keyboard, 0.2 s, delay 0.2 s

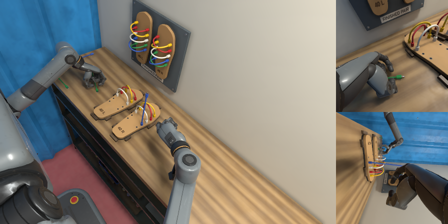R 113 642 476, 31 50 81, -82 -30 49, 8, tips 17 29 108, 25 64 109, 6 44 75, -13 40 67. L -259 762 784, 13 94 -32, -74 -13 -66, 8, tips 17 -29 107, 25 -64 109, 6 -44 75, -13 -41 67. Base. Camera 779, 12 75 65, 99 -15 0

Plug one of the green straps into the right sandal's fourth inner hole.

L> f2 s1 x1
